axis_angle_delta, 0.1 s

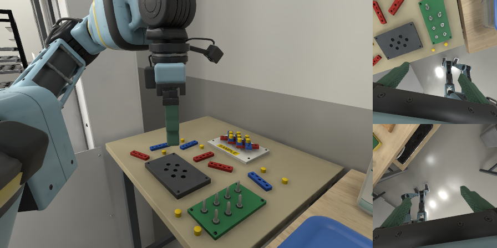R 416 -378 296, 0 0 -100, 0 -100 0, 110. L 317 359 238, 0 0 -100, 0 -100 0, 110. Base. Camera 320 -22 388, 6 93 -36, 100 -7 -2

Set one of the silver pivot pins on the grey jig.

right position: 0.0 -0.1 0.0; rotation: -0.70 0.71 -0.01 0.1
left position: 0.0 -0.1 0.0; rotation: -0.28 -0.96 0.04 0.1
base: 0.4 0.1 -3.1
